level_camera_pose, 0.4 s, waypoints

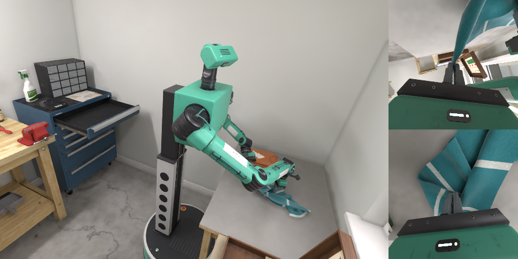R 609 904 975, -5 100 1, -6 1 -100, 3. L 415 792 998, -1 50 -86, 88 -41 -24, 5. Base. Camera 1740, 5 47 88, 99 -10 0
R652726494495600501494501400003 L604698499499550414588459476005 B500500500

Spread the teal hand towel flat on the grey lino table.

R652726493495600502494502400000 L604698499500550414588459476000
